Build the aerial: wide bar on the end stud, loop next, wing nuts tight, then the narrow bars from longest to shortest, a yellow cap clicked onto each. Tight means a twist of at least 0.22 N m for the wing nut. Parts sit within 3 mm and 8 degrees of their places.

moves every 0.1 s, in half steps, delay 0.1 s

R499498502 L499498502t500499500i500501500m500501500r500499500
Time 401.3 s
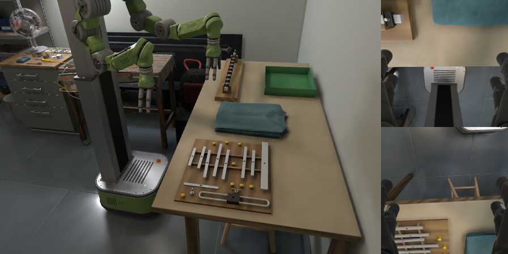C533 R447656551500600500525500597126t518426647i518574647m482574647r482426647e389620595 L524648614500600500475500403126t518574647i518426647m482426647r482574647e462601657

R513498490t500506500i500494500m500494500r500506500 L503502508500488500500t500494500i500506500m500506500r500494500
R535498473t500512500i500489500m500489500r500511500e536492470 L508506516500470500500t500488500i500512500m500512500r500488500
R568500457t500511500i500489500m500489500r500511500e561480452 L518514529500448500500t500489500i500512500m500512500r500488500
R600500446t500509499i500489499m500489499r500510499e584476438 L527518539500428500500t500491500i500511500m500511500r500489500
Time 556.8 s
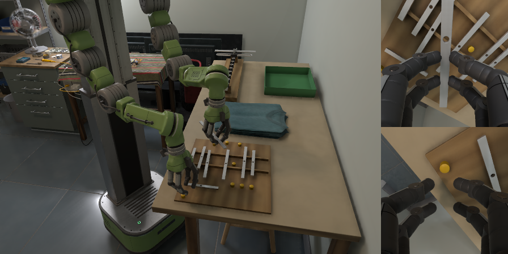C533 R488685442514598487565501576023t518480647i518519647m482520646r482481647e420623502 L519662484500600500590500543007t519512646i518489646m482489646r482511646e483615552

hold
R498526504501500498500
R498552504
R497558503
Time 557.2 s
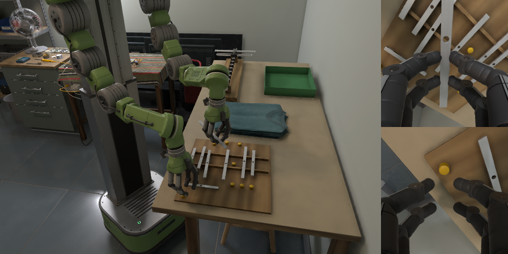C533 R487689443514598488565500576023t518480647i518519647m482520646r482481647e420623502 L519662484500600501590500544007t519512646i518489646m482489646r482511646e483615551

R499542502
R498524504
hold
R497498503500500500500
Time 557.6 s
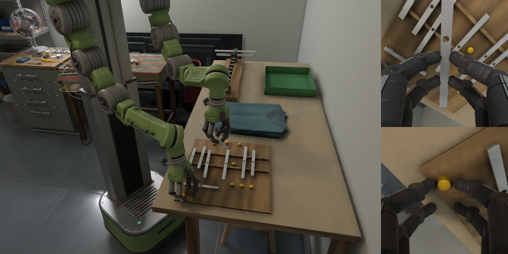C533 R488696442515598488565500576023t518480647i518519647m482520646r482481647e421624501 L519662484500600501590499544007t519512646i518489646m482489646r482511646e483615551

hold
hold
Rt500503500i500497500m500498500r500503500 L523498523
Rt500505500i500495500m500495500r500505500 L548498542499500502500i500517492m500517492r500482492
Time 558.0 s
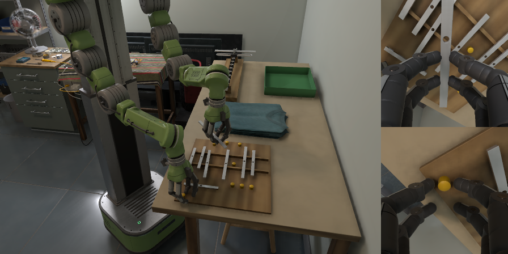C533 R487696443515598488565500576023t518480647i518519647m482520646r482481647e420624501 L519662484500600501590500544007t519512646i518489646m482489646r482511646e483615551

Rt500505500r500505500 L559498551
Rt500505500i500495500m500495500r500505500 L553498544t500489495i500516493r500483493
Rt500505500i500495500m500495500r500505500 L532498528m500516493
Rt500501500i500499500m500495500r500505500 L510496513
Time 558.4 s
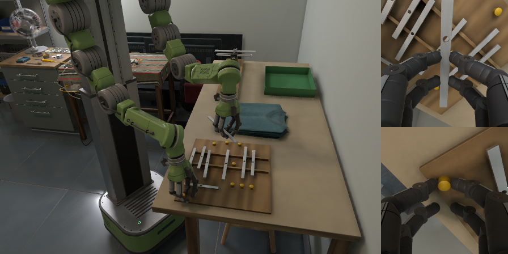C533 R487696443515598488565500576013t518485647i518515647m482514646r482486647e420624501 L530662493499600500590501544007t519512646i518489646m482489646r482512646e487616555

Rt500500499i500500499m500495500r500505500
R497496501i500500499m500495500r500505500 L498494499
R499476502m500495500r500505500
R499450502500502500500m500495500r500505500
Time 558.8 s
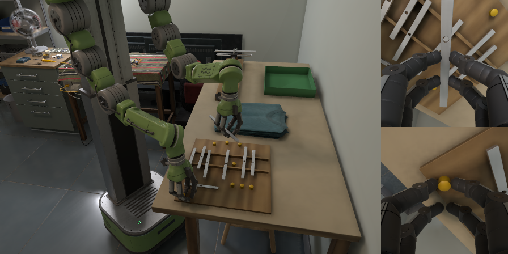C533 R487696443514598488565500576014t518485647i518515647m482509647r482492647e420624501 L531662494499600500590500544007t519512646i518489646m482489646r482512646e488615556

R502418501500516500500t500503499i500496498m500497498r500503498
R499398502502532501500t500507497i500490496m500492495r500509495
R501386503500544500500t500511496i500484494m500486492r500515492
R499392502502546501500t500511496i500484494m500485493r500515492
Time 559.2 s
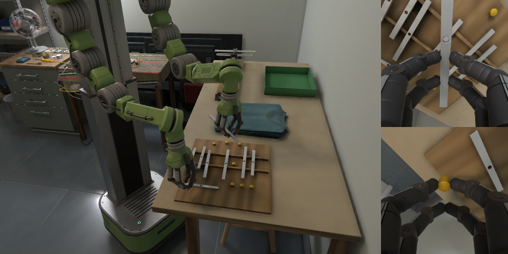C533 R487679443513598486575499566012t518486646i518514646m482506646r482494646e420623502 L531662494499600500590500544007t519512646i518489646m482489646r482512646e488615556

R499412502502540501500t500511496
R500438500502528501500
R499468502499516502500
hold
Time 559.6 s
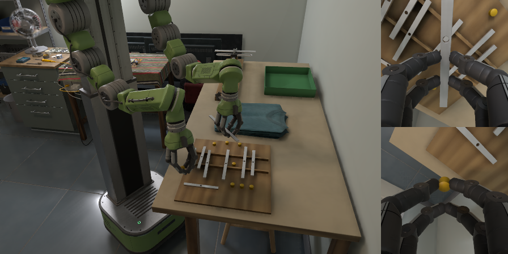C533 R487663442510598484589499545010t518487646i518513646m482506645r482495646e423619501 L531662494499600500590500544007t519512646i518489646m482489646r482512646e488615556

hold
hold
B500502502
B499507508
B497515517
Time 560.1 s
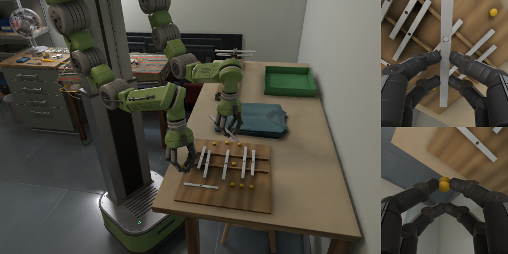C533 R488662443509598483590500544010t518487646i518513646m482506645r482495646e424619501 L531662494500600500590500544007t519512646i518489646m482489646r482512646e488615556

B495524527
B493532536
L504498512 B492539544
B490545551
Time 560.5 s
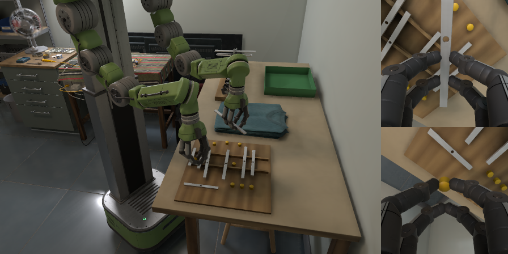C533 R502663456510598484586499550010t518487646i518513646m482506645r482495646e434619510 L541662510500600501586500550007t519512646i518489646m482489646r482512646e494615570

B489552559
B487556565
B486560570
B484564573
